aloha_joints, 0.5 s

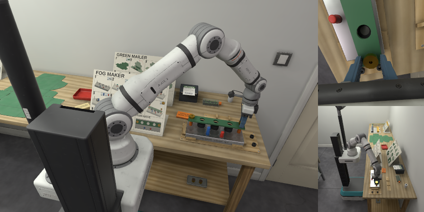R joints 55 50 82 0 49 -137, 420 -519 100, -1 0 -100, 99 -14 -1, 36. Torso joints 588. Base. Camera -433 -248 734, 81 15 -57, 20 -98 3
[0.963, 0.866, 1.424, -0.006, 0.855, -2.387, 0.33, 0.588, 0.000, 0.000, 0.000]

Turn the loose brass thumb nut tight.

[0.964, 0.863, 1.426, -0.007, 0.855, -2.549, 0.00, 0.588, 0.000, 0.000, 0.000]
